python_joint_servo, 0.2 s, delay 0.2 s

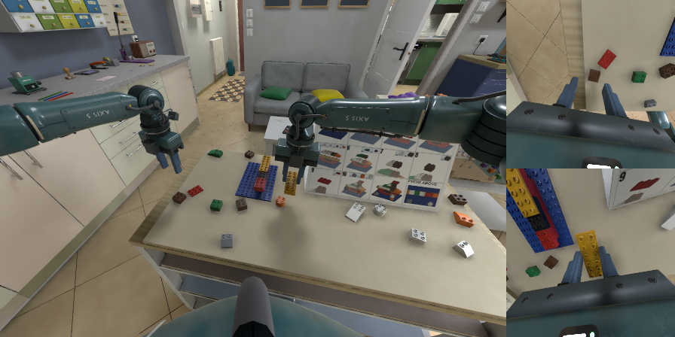R joints 100 27 -107 85 -79 79 -110, 516 -117 126, 0 1 -100, -24 -97 -1, 30. L joints 98 40 -102 75 -82 85 10, 556 257 138, 0 0 -100, -42 -91 0, 45. Torso joints 345. Base. Head 0 40. Camera 114 0 503, 76 0 -64, 0 -100 0
right.servo_j([1.753, 0.467, -1.861, 1.477, -1.382, 1.372, -1.927])
right.gripper.move(0.030)
left.servo_j([1.711, 0.691, -1.787, 1.316, -1.436, 1.479, 0.171])
left.gripper.move(0.045)
torso.move(0.345)
base.move(0.000, 0.000, 0.000)
head.move(0.000, 0.700)

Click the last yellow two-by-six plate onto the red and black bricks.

right.servo_j([1.670, 0.186, -1.832, 1.129, -1.371, 1.386, -1.993])
right.gripper.move(0.000)
left.servo_j([1.613, 0.746, -1.820, 1.449, -1.507, 1.359, 0.254])
head.move(-0.001, 0.702)
